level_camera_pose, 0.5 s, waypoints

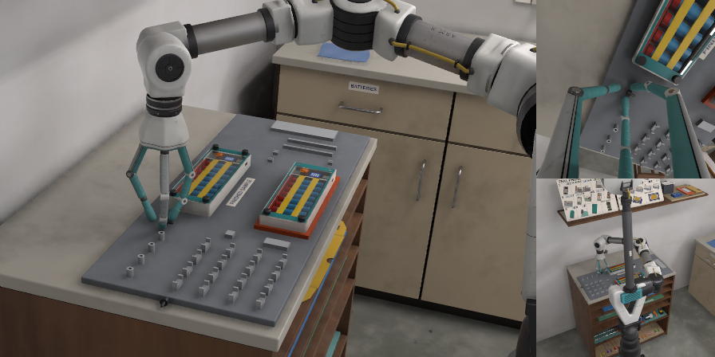R -139 733 1344, 0 100 0, 94 0 -34, 22, tips 0 -18 200, 15 9 200, -15 8 200. Base. Camera 757, 3 43 90, 100 -7 0
R465683586500600500594500466022t500500500i500500500m500500500 B500500500

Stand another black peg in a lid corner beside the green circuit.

R465683586500600500594500467000t500509498i490495497m510495497
